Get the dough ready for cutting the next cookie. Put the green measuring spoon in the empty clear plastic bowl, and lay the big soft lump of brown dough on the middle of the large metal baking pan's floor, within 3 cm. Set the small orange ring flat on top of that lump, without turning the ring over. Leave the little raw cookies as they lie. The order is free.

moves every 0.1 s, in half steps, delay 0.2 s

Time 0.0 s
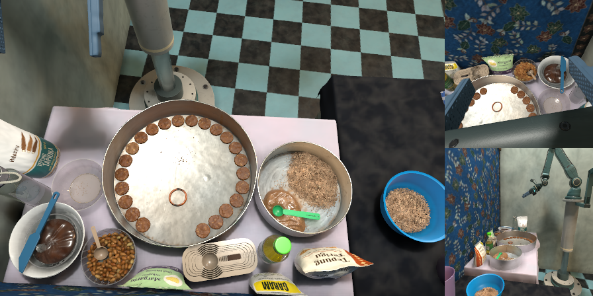C568 R445584317498554416400491497110

hold
R506504501502498500500
R516512501504496501495
R538528502506488501500
R562544506510482504491
R584560508513474504500
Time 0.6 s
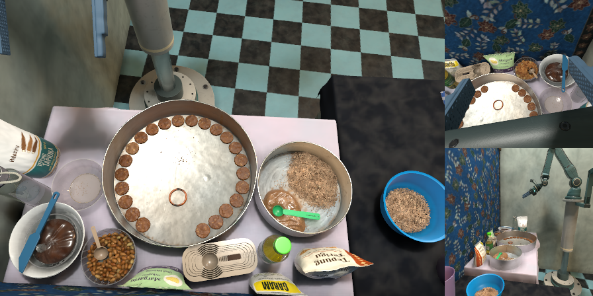C568 R446585317499555417401491495110

R598568508515470505495
R602572509513468504500
R606572512513466504496
R606572512513466504500
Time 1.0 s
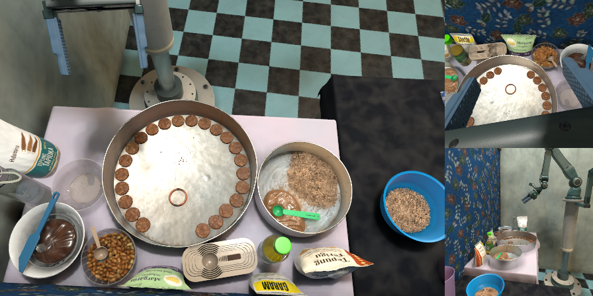C568 R462596319511562422403489477096

R604572511515464505495
R604572511515464507500
R604572511513462506496
R604572511513462508500
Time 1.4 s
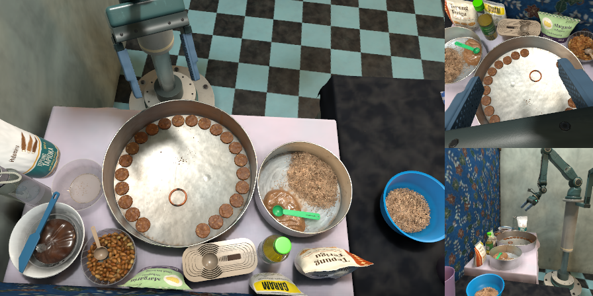C568 R482610321526569433412489455087

R603572513515460509495
R603572513515460509500
R601572513513460506496
R601572513512458504500
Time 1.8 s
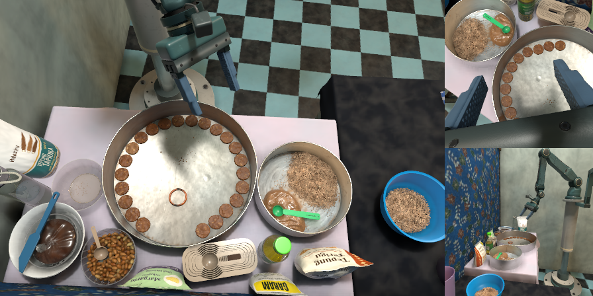C568 R502625324537577447427489433078

R601570515510458502495
R601570515508458499500
R601568513508458499496
R601568513507458497500
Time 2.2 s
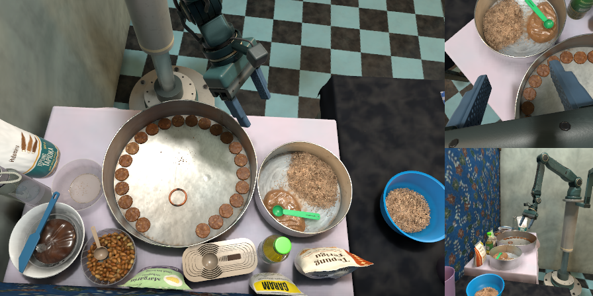C568 R522639327546581465448493415069

R601568513507458495496
R595566514505460493500
R587558513504462490500
R569546510501470492500
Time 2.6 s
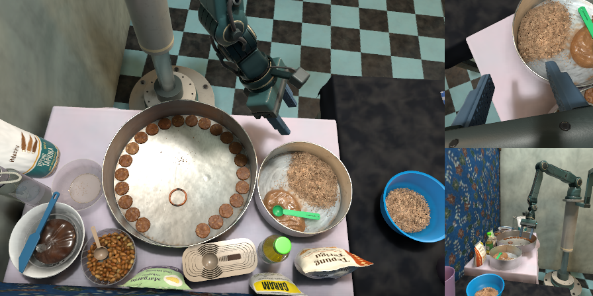C568 R542652330555582483474498404061

R548532506501480494500
R526518502501490496500
R510508500500496498500
hold
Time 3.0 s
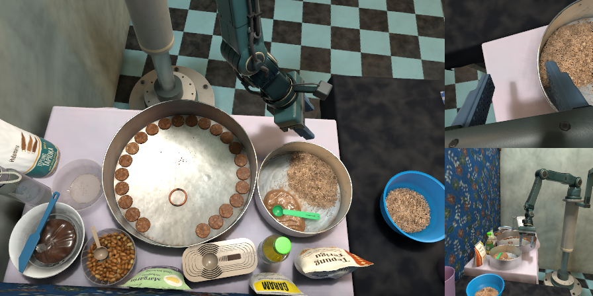C568 R554660332561579495492500400061

hold
hold
R500510498
R501522496
R499540494
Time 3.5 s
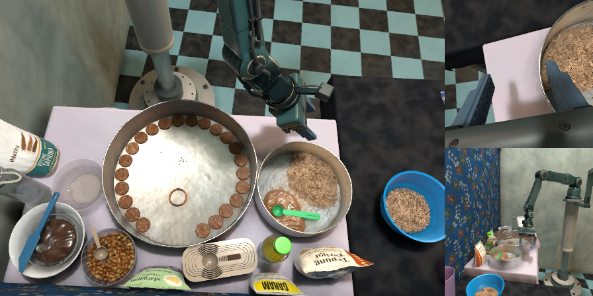C568 R555661332561579496493500400061

R499552492
R499558494
R500554498
R500538510
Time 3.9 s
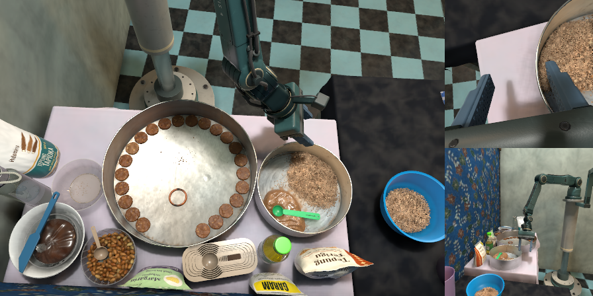C568 R555669330561579496493500400061

R502522523
R503508533
R502504535
R504502537
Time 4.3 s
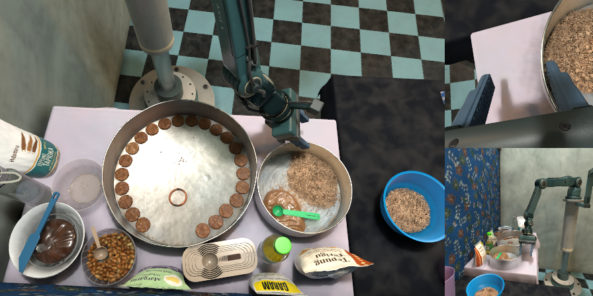C568 R555675333561579495493500400061

R504500537
R503500533
R502500527
R502500514
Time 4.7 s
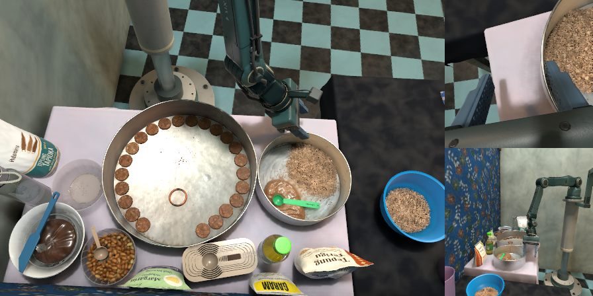C568 R555676340561579495493500400061

hold
hold
hold
hold
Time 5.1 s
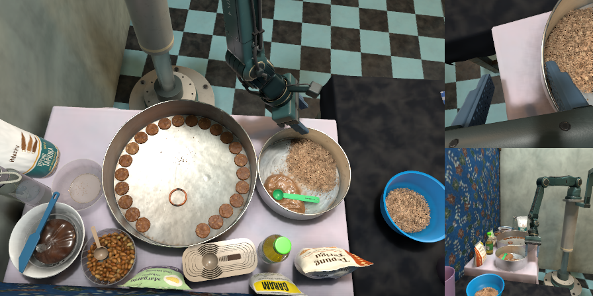C568 R555676342561579495493500400061

hold
R501490496
R500478490
R499452484
R498438475498500500500
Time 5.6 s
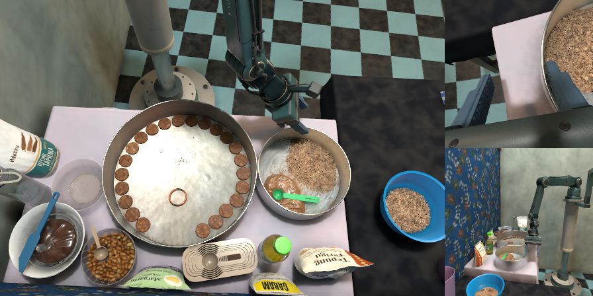C568 R555675342561579495493500400061

R499444447493500503500
R500466417487502504500
R500486391483502505500
R499496384481502505500
